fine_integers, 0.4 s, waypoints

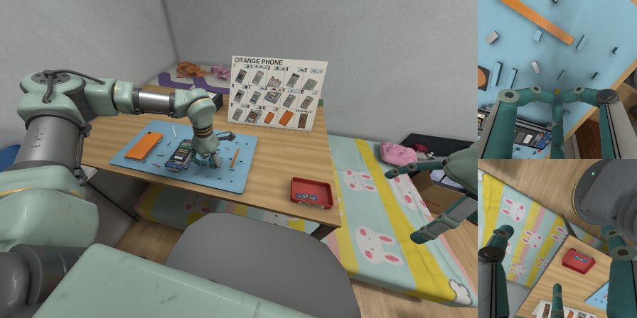R 334 -308 198, 0 0 -100, 0 100 0, 142, tips 0 -82 147, 71 41 147, -71 41 147. L 448 230 31, -4 0 -100, -52 -85 2, 14, tips 0 15 133, 13 -7 133, -13 -7 133. Base. Camera 101 20 500, 64 17 -75, 26 -97 0
33385,-30804,19755,-38,-31390,-4,14210,0,-8184,14667,7071,4081,14674,-7073,4081,14673,44798,23006,3065,30169,-8547,-580,1432,0,1515,13270,1313,-732,13298,-1347,-726,13280,0,0,0

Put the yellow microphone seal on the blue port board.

33392,-30810,19748,-40,-31385,5,14210,0,-8180,14669,7067,4080,14675,-7068,4078,14675,44764,22927,1037,30242,-8239,-567,1451,0,1457,13280,1322,-740,13292,-1299,-704,13294,0,1,-5
